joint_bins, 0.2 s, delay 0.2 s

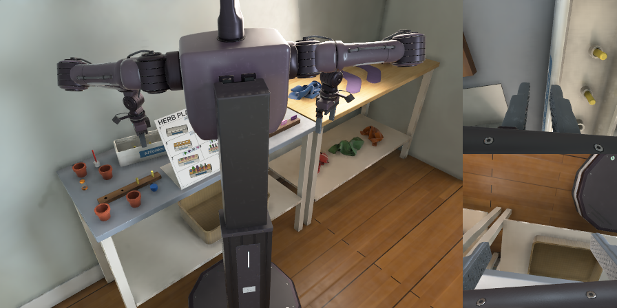R joints 69 101 -91 128 -70 -10 71, 277 -400 197, 0 0 -100, -70 72 0, 110. L joints 76 66 -107 96 -61 -9 44, 420 364 108, 0 0 -100, 96 26 0, 22. Torso joints 869. Base. Camera -922 118 985, 80 -8 -59, -13 -99 -4

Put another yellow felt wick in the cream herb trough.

128 128 128 128 128 128 128 255 118 150 124 148 140 118 120 51 128 128 128 128
